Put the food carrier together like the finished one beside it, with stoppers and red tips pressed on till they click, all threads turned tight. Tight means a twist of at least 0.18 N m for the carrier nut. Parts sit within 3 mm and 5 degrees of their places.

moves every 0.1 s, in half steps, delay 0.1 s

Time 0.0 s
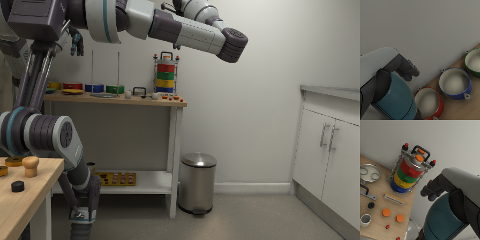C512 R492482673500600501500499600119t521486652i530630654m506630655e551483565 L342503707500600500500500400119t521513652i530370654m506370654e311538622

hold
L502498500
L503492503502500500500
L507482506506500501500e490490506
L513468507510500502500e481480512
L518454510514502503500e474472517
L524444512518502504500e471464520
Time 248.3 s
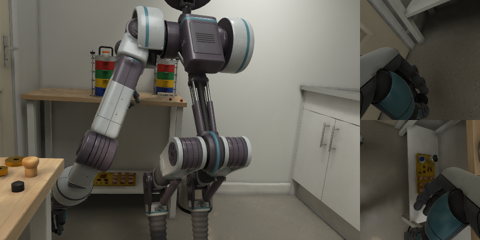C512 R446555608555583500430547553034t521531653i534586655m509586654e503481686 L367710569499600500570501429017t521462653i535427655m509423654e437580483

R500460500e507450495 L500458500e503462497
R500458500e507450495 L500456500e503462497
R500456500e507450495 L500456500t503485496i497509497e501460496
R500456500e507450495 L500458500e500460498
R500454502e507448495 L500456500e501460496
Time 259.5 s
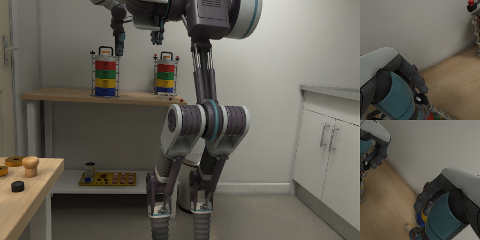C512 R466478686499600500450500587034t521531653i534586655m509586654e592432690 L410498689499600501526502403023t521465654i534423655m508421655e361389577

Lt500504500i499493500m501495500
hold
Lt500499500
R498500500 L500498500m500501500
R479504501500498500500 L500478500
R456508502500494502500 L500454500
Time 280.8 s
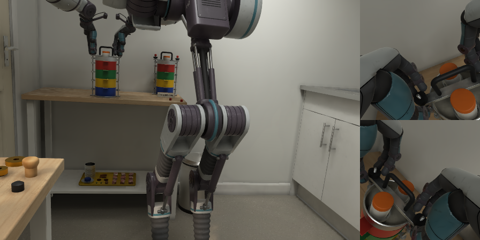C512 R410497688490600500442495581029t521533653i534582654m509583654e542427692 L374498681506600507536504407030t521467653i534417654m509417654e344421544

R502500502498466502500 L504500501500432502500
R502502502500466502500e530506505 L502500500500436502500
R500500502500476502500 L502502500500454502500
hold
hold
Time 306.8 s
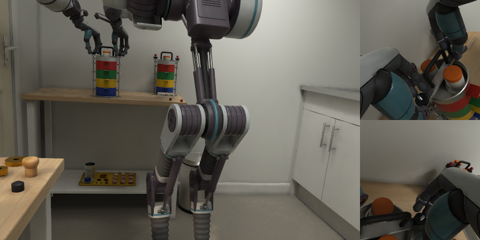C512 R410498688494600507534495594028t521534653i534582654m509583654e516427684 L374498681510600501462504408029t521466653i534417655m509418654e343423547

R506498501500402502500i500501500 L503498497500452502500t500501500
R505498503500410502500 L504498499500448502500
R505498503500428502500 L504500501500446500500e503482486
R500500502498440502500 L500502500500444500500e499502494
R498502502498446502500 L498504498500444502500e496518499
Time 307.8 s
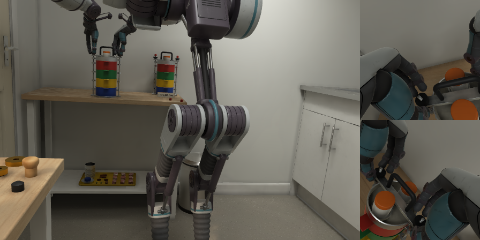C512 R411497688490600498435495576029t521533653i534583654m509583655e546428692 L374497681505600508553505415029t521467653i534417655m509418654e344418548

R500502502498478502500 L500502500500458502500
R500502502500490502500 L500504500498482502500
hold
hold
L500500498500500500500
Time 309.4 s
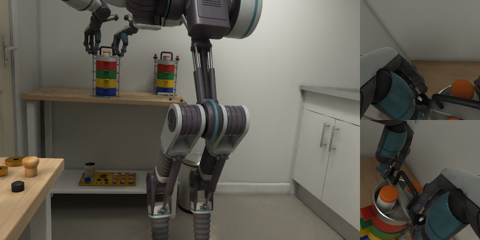C512 R411497688490599497423494564023t522535653i534578654m510578655e550429693 L374498681501600509576505436021t521464653i534423655m509423655e346413557

Rt500503499i499500500m499498499 Lt502486496i498507497m499506497
Rt501515497i499496499m499493497 Lt502478493i498510496m499509495
Rt502520495i499494498m499491496 Lt502480494i499509497m499508496
R500500500500506500500 L500498500500508500500t502478493i499510497m500507497
R500500502500518500500t502521494i499493498m499489495 L498500502500532500500t503478493i498511497m500508497
R498498502500530498500t502523493i499492498m499488495 L496500501500554500500t502477493i498512497m500509497
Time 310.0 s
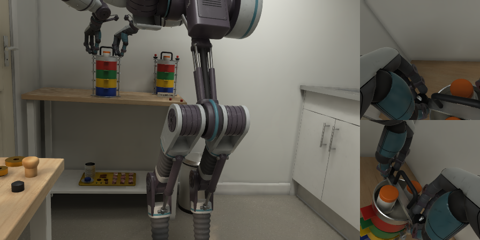C512 R411498688490599497425494566017t522538653i533575654m509576654e549429693 L375498681502600509573505432016t521461652i534424654m508425653e346414555

R498498500500534498500t502525492i498491497m499487495 L496500501500564500500t503475491i498513496m500511496
R498498502500534500500t502526491i498490496m500487494 L496502499500568498500t503473490i498514495
R498500502500534500500t502528490i498488496m500485494 L498502502500568498500
R500500502500542500500t502527491 L498502502500564498500t502477492i498513496m499510496
R498500500500550498500t502525492i499490497m499486495 L498502502500558498500t501479493i498512496m499509496
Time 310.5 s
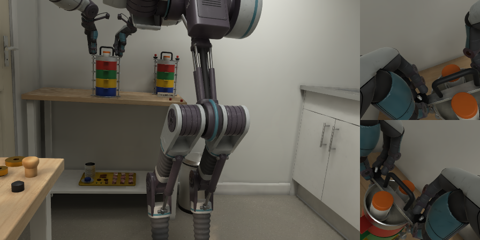C512 R411498688490599499445495583016t522539653i533575653m509575654e544428692 L374498681506600506530504405016t522460652i534424654m509426653e344419545

R498500500500556498500t502523492i498491497m499488495 L498502502500556498500t501481494i498511497m500508497
R498500500502564498500t501519494i499493498m500490496e425484479 L498502502500556498500t501483495i498509497m500507497
R496500499502584498500t501516495i499494498m500491496 L500502502500554498500t501484495m500506498
R496500499500598498500t501515496i499495498m500492497 L500502502500552498500t500485496
R497500497500588498500t501514496m500493497 L500502502500546500500i498508498
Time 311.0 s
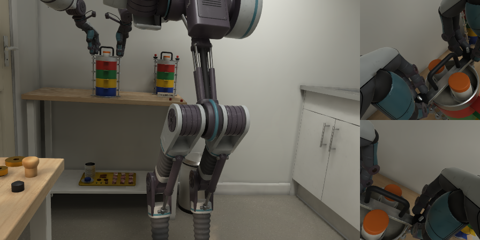C512 R411498688491599505506496600016t521538653i534574654m509576655e521427686 L374498681509600502476504403016t521461652i534424654m508425654e343423546

R497500497502566498500i499496499m500492497 L500502500500536500500
R498500498502536498500m500491497 L502500500498520500500m500505498
R500500500500512498500t502515496i499495498 Lt500486496i498508497
R500500500 Lt500487496i498507497m500505498
Lt501489497i499506498m500503499
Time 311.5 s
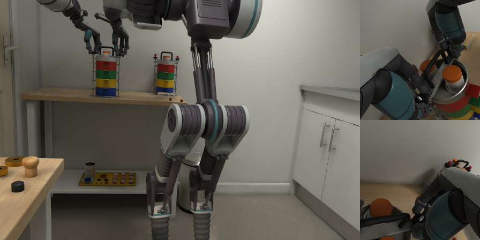C512 R411498688494599508544495590017t521538653i534575654m509576655e512429683 L374498681510600500456504410017t521461653i534424655m508425654e343424549

Lt500492498i499505499m500502499
Rt502516496i499494499m499490496 Lt501490497i499506498m500503498
R498498500 L500502500t501489497m500504498
Lm500504499
Rt502514496m500491496 Lt501487497i499507498m500505499
Rt502512497i499495498m500492497 Lt501483495i498509497m500507498
Rt502510497i499496498m500493497 Lt502480494i498511497m500508497
Rt502509498i499497499m500494498 Lt501481494i498510497
Rt501504499i499498500m500497499 Lt501492498i499504499m500503499
Rt500501500i500500501m500499500 Lt500501500i500499500m500499500
R498500500t500499500m500501500
Ri500501500 Lt500501500i500499500m500499500
Rm500501499 Li500499500m500499500
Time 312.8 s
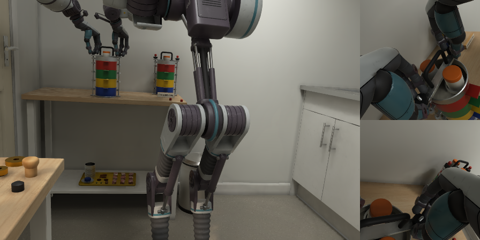C512 R410497688494600508544495590020t521537653i534577655m509579655e512429682 L374498681510600500456504410020t521464653i534422655m508424654e343424549

Rt500498499i500502499m500502499 Lt500502500i500498500m500497500
Rt500495499i500506499m500506499 Lt500504500i500496500m500495500
Rt500496500i500507499
Rt501498501i500505501 Lt500502500m500496500
Ri500501501m500501500
R500500500500482500500m500499500 L500500500500490500500i500499500m500499501
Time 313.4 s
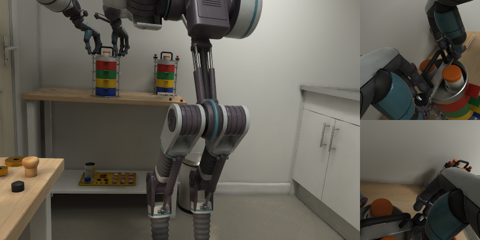C512 R410497688494600508544495590031t521533653i534584654m509584654e512429682 L374498681510600500456504410029t521467653i534418655m508418654e343424549

R502500500500458500500 L500500500500476500500t501500500
R505500503500428500500 L500500498500462500500
R505500503500404502500 L503498497502452500500m501500500
R505500503500406502500 L505498497502446502500e503482476
R506498501498424502500 L504498499500446502500
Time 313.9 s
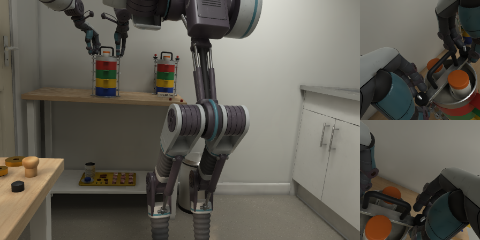C512 R410498688491600504483495598029t522533654i534582655m509583654e530425689 L374498681509600503489504401029t521467653i534418655m509418655e344420544

R502500500498440502500 L502502500500446500500e501498496
R500500502498446502500 L500502500500444500500e496516499
R500502502500452502500 L500502500500440502500
R502500502500460502500 L500500500500434502500e502492527
R504500501498466502500 L504498501502432502500
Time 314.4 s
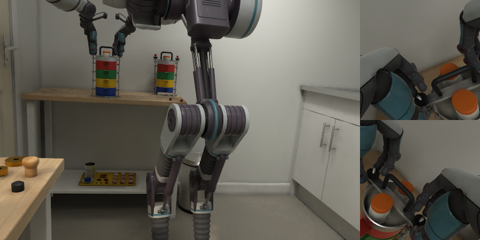C512 R410497688491600500443495582029t522533654i534582655m509583654e542426692 L374498681507600507534504406029t521467653i534418655m509418655e344421545

R502500502498468502500 L504498501502432502500
R499500504498466502500 L502500500500436502500
R500502502500474502500 L500502500498452502500
R500502500500488502500
L500500500498494502500
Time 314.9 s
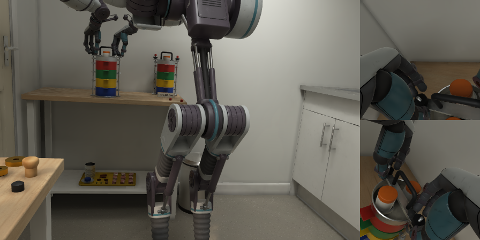C512 R411497688490599497424495564029t522533654i534582655m509583654e550429693 L374498682501600510576505435029t521467653i534418655m509418655e346414557

hold
R500498500500500500500 L500500498500500500500
hold
Rt500503500i500497500m500498500 Lt500499500i500502500m500502500
Rt500506500i500494500m500495500 Lt500496500i500505500m500505500
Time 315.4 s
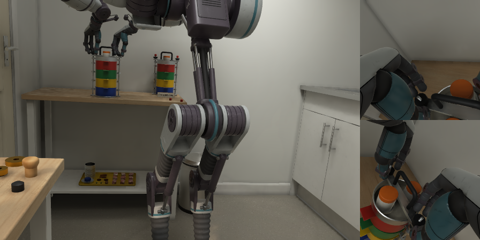C512 R411497688490599496424495564028t522533654i534582655m509583654e550429693 L375498681501600510576505436029t521467653i534418655m509418655e346414558

hold
Rt500501500i500496500m500495500 Lt500496500i500505500m500505500
Rt500506498i500498499m500499499 Lt500500501m500501500
Rt501515496i499494498m500496498 Lt501486496i499507498m499508497
Rt502524493i498491497m500493497 Lt503471490i498513495m499515493
Rt503527491i498489496m499491496 Lt504466486i497515494m498517492
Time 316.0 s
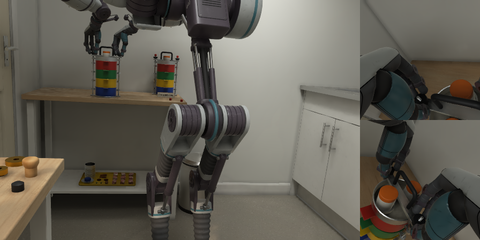C512 R411497688490599496424495564019t521537653i534576654m509577653e550429693 L375498681501600509576505436019t522462653i534424654m509423655e346413558

R498500500500502500500t503528490i498488496m499491496 L500500500500504500500t502473490i498512496m499514494
R500500500500514500500t503527491i498487496m499490496 L500500498500520500500t501479493i498510497m499513495
R502500498500526500500t503525492 L500502498500538500500t501482495i499509498m500511496
R501500496500530500500 L498502498500558500500t500483495
R500500498500530500500t503522493i498488496m500491497 L498502498500572498500t500482495i499510497
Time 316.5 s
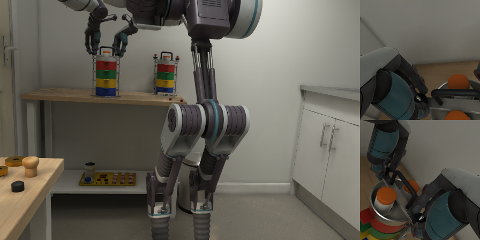C512 R411497688490599497432495573016t521540653i534577655m508576653e549429693 L375498681502600509563505423017t522461653i534425654m509423654e345415554

R500500498500534500500t503520493m500492497 L498502498500572498500i498509497
R500500498500538498500t502519494i498489496 L498502500500566498500
R500500498500540498500t501518495i498490497m500493498 L498504500500560498500t501484495i498507497m500510496
R498500498500548498500t501517495m500493497 L498502500500558498500t500485496i499507498
R498500498500562498500 L498502500500556498500i499506498m500509497
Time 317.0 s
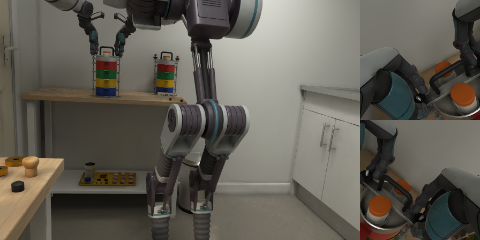C512 R411498688489599500459495591017t522539653i534577654m508576654e541428691 L375498681507600505509505401018t522462653i533425654m509423654e344420544

R498500498500572498500t501516495i498490497m500494497 L498502502500554498500t500484495i499507498e496520509
R497500497502578498500i498491497m500494498 L498502502500548498500
R497500497502584498500 L498502502500542498500t500485496
R498500498500576498500 L498502502500536500500
R498500500500558498500 L500502502500532500500
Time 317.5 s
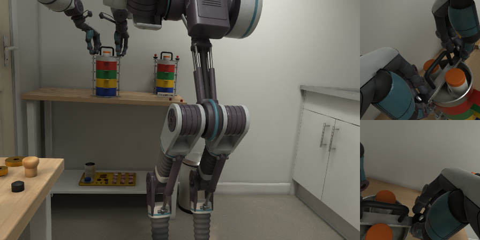C512 R411498688492599507530496595017t522539653i534577654m508576653e517429685 L375498681509600502464505407018t522462653i534425654m510423655e343424547

R500500500501534496500 L500502500498522498500
R500500500 L500502500t499486496i499506498
hold
R502500500500500500500
Rt501514496i499492498m500495498 Lt499488496i499505498m499507497
R500500500t500506498i499497499m500498499 Lt500495499i500502500m500503499
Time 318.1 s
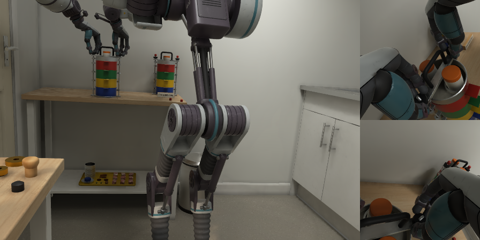C512 R411498688494599508544495589017t522539653i534577654m508576653e512430683 L375498681510599500455505411018t522462653i534425654m510423655e343425549

Rt500499500i500501500m500501500 Lt500501500i500499500m501500500
Lm500499500
Ri500501500m500501500 Lt500501500i500499500
Rt500499500i500501500m500501500 Li500499500m500499500
Rt500498500i500502500m500503500 Lt500502500i500498500m500498500
Rt500496500i500504500m500504500 Lt500504500i500495500m500495500
Rm500504500 Lt500504500i500496500
Rm500502500 Lt500502500i500497500
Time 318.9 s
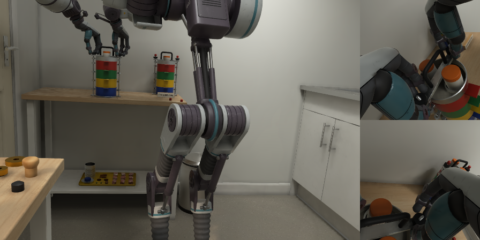C512 R411498688494599508544495589028t522533653i534582655m508581654e512430683 L375498681510599500455505411029t522467653i534419655m510417655e343425549

R500500500500498500500 Lm500500499
R500500500500480500500m501500501 L500500500500488502500t500499500i500499500
R502500500500456500500 L500500500500474502500
R503500503500426502500 L502500498500460500500e500496473
R506498501498404502500 L502498498500452500500
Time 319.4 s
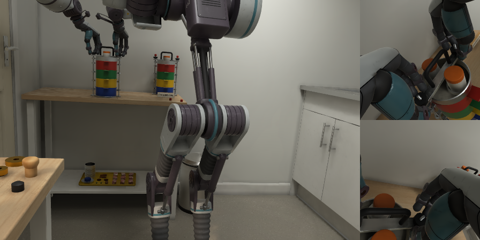C512 R410498688492599507517495598029t522533653i534583655m509582655e520427686 L374498681510600501470504405029t522467653i534418655m510417654e343424546

R506498501500408502500m500501500 L502500498500448500500t499500500
R503498503500426502500 L502498498502446502500
R500500502500438502500 L500502498502446502500e502492492
R500500502498444502500 L500500500500444500500
R500500500498454502500 L500502500500438500500e501494515
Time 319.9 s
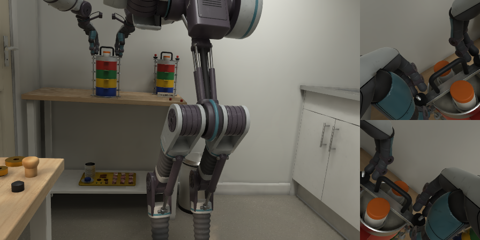C512 R411497688490600501457495590030t522533653i534583655m509583655e538427691 L375498681508600506513505401029t521467653i534418655m510417654e344421543

R502500502500462502500 L502498500500434502500
R502500502500466502500 L502500500500432502500
R502502502498466502500 L504500501500432502500
R500500502498466502500 L504500501500436502500
R500500502500476502500 L502500500500454502500
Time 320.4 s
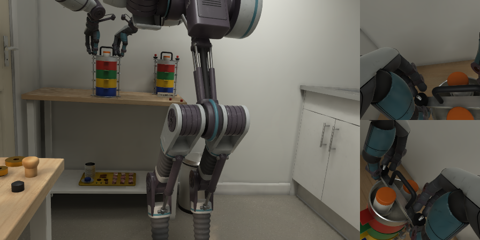C512 R411498688491600498429495571030t522533653i534583655m509583655e548429693 L375498681503599510566505425029t521467653i534418655m510417654e345417551

R500500502500490502500
hold
hold
hold
hold
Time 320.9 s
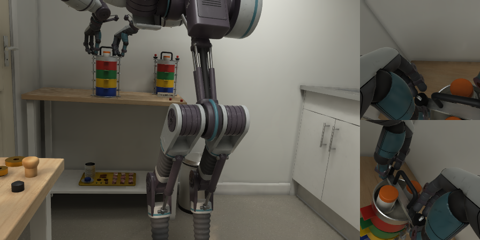C512 R411498688490599497424494565030t522533653i534583655m509583655e550430693 L375498681501599510576505435029t521467653i534418655m510417654e346413557

L502502502
R502500500
L500502502
hold
hold
Rt500501500i500499500m500499500 Lt500499500i500501500
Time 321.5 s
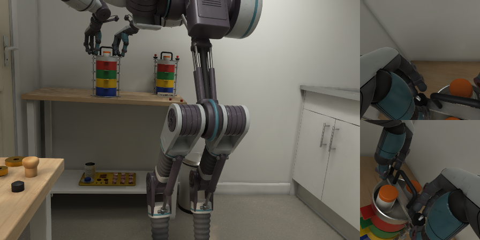C512 R412498688490599497424494565030t522533653i534583655m509583655e551430693 L375498681501600510576505435029t521467653i534418655m510417654e346413558

Rt500505500i500495500m500496500 Lt500496500i500504500m500503500
Ri500494500m500495500 Lt500495500i500505500m500504500
Rt500505500i500494500m500495500 Li500505500m500504500
Rt500501500i499499500m500499500 Lt500501500i500504500m500504500
Rt501512497i499495498m499496498 Lt500497499i500501500m499500500
Rt502523492i498490496m499490495 Lt502483495i499507497m499506497
Rt503527490i498487495m499488494 Lt503469489i498513495m499511494
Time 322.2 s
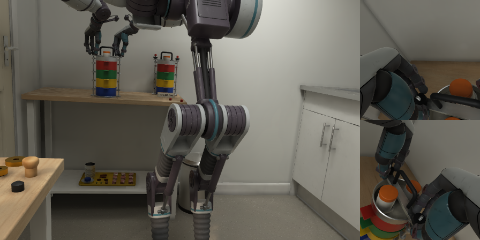C512 R412498688490599497424495565019t522537653i534577654m509578654e551430693 L375498681501600510576505435022t521464653i534423655m509422654e346413558

Rt502527490 L500500500t504465486i497516494m499514494
R498500502500510500500t502529490i498485495m499487495 L498498500500516500500t504464486i497516494m499514494e493516478
R498498500500524500500t502530489i498484495m499486495 L496496499500540500500i497517494
R497498497500532498500t503529489i498485495 L495494497500560500500t504467487
R497498497500532498500t503527490i497487496m500487495 L495496497500568500500t502470488i497516494m500513495e492520443
